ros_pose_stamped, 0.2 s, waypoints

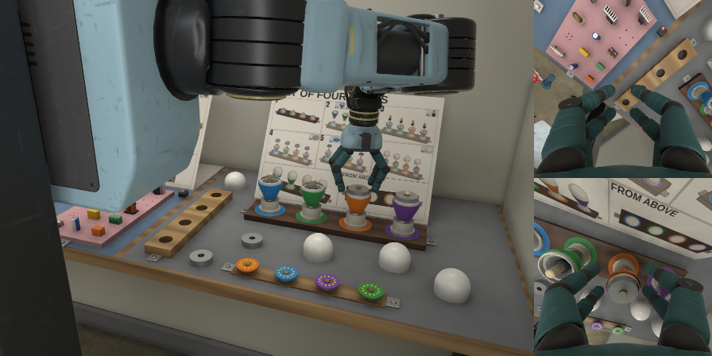R 559 -282 105, -1 1 -100, 34 -94 -1, 57, tips 19 -37 131, 19 36 131, -19 36 131, -19 -36 131. L 398 148 202, 1 0 -100, 70 -71 0, 19, tips 19 18 131, 19 -18 131, -19 -18 131, -19 18 131. Base. Camera -332 -390 469, 87 31 -38, 34 -94 1
right_pose: {position: {x: 0.5592, y: -0.2825, z: 0.1052}, orientation: {x: -0.985, y: -0.175, z: 0.005, w: 0.004}}
right_gripper: {position: 0.0567}
right_thumb: {thumb_x: 0.0186, thumb_y: -0.0365, thumb_z: 0.1309}
right_index: {index_x: 0.0186, index_y: 0.0364, index_z: 0.1309}
right_middle: {middle_x: -0.0186, middle_y: 0.0360, middle_z: 0.1313}
right_ring: {ring_x: -0.0186, ring_y: -0.0359, ring_z: 0.1312}
left_pose: {position: {x: 0.3979, y: 0.1478, z: 0.2025}, orientation: {x: 0.925, y: 0.380, z: 0.003, w: 0.000}}
left_gripper: {position: 0.0194}
left_thumb: {thumb_x: 0.0186, thumb_y: 0.0178, thumb_z: 0.1314}
left_index: {index_x: 0.0186, index_y: -0.0178, index_z: 0.1308}
left_middle: {middle_x: -0.0186, middle_y: -0.0177, middle_z: 0.1311}
left_ring: {ring_x: -0.0186, ring_y: 0.0178, ring_z: 0.1308}
base: {forward: 0.0000, left: 0.0000, turn_left: 0.000}

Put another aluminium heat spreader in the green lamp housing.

right_pose: {position: {x: 0.5591, y: -0.2823, z: 0.1164}, orientation: {x: -0.985, y: -0.175, z: 0.005, w: 0.004}}
right_gripper: {position: 0.0564}
right_thumb: {thumb_x: 0.0186, thumb_y: -0.0368, thumb_z: 0.1309}
right_index: {index_x: 0.0186, index_y: 0.0368, index_z: 0.1310}
right_middle: {middle_x: -0.0186, middle_y: 0.0361, middle_z: 0.1313}
right_ring: {ring_x: -0.0186, ring_y: -0.0360, ring_z: 0.1313}
left_pose: {position: {x: 0.3976, y: 0.1471, z: 0.2027}, orientation: {x: 0.925, y: 0.380, z: 0.003, w: 0.000}}
left_gripper: {position: 0.0192}
left_index: {index_x: 0.0186, index_y: -0.0176, index_z: 0.1307}
left_middle: {middle_x: -0.0186, middle_y: -0.0179, middle_z: 0.1305}
left_ring: {ring_x: -0.0186, ring_y: 0.0179, ring_z: 0.1308}
base: {forward: -0.0007, left: -0.0003, turn_left: 0.000}
